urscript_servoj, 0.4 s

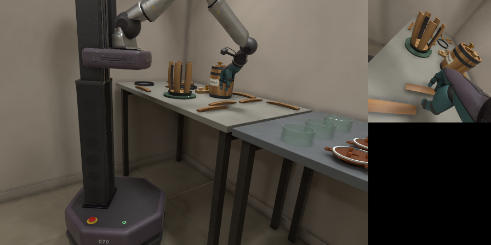R joints 14 58 17 78 20 66 -121, 531 65 901, -10 -3 -99, -33 94 0, 21, tips 15 22 124, 15 72 125, 6 44 74, -10 40 66, -21 39 60. Torso joints 747. Base. Camera 331 -1135 1073, 1 96 -29, 100 1 6
servoj([0.2422, 1.0186, 0.2955, 1.3580, 0.3412, 1.1523, -2.1142])
rq_move(200)
set_thumb([0.015, 0.022, 0.124])
set_index([0.015, 0.072, 0.125])
set_middle([0.006, 0.044, 0.074])
set_ring([-0.010, 0.040, 0.066])
set_little([-0.021, 0.039, 0.060])
set_torso([0.747])
set_base([0.000, 0.000, 0.0000])

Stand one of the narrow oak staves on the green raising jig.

servoj([0.1779, 1.2433, 0.2600, 1.0517, 0.1590, 1.3924, -2.2415])
set_index([0.015, 0.071, 0.125])
set_little([-0.021, 0.039, 0.059])
set_base([0.000, 0.000, 0.0002])
